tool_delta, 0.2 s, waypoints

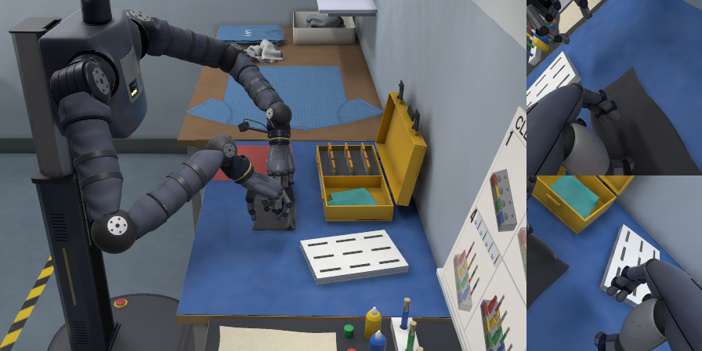R -2 840 1330, 1 100 1, 99 -1 11, 47, tips 15 16 125, 24 78 126, 7 78 126, -10 40 66, -21 39 60. L 20 901 1542, 0 100 0, 1 0 100, 48, tips 15 -15 124, 24 -79 125, 6 -78 125, -10 -41 66, -21 -39 59. Base. Camera 946, -1 48 88, 100 1 0

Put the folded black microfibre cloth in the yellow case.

R482498496500500500499t500500500i500500500m500500500r500500500l500500500 L499496513500500500499t500500500i500500500m500500500r500500500l500500499 B500500500
